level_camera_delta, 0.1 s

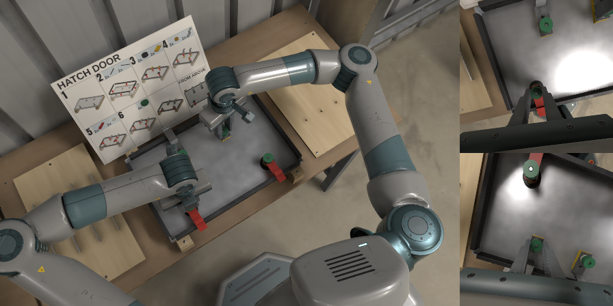R -19 1095 510, -1 100 0, -74 0 -68, 29. L -111 1080 280, 0 100 0, 90 0 44, 27. Base. Camera 1169, 0 93 37, 100 0 0

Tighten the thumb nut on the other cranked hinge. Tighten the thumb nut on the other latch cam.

R501499499499568500472 L500500500500571500474 B500500500
